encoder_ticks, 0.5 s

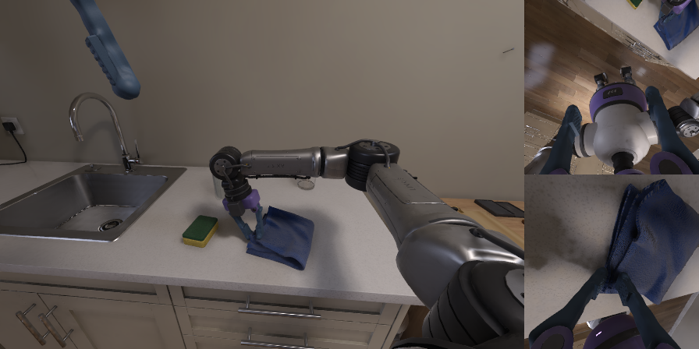R joints 92 51 -94 96 -85 105 103, 460 -325 32, -26 -17 -95, -80 -51 31, 15. L joints 157 2 -105 72 -23 102 -112, 306 -32 416, 0 0 -100, 0 -100 0, 100. Torso joints 210. Camera 110 -59 422, 69 -58 -44, -64 -77 0
3096,2623,978,3137,1081,3244,3217,15,3834,2071,849,2869,1785,3210,775,100,210

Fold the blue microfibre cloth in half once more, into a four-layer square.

3097,2629,979,3145,1082,3246,3219,0,3834,2071,849,2869,1785,3210,775,100,210
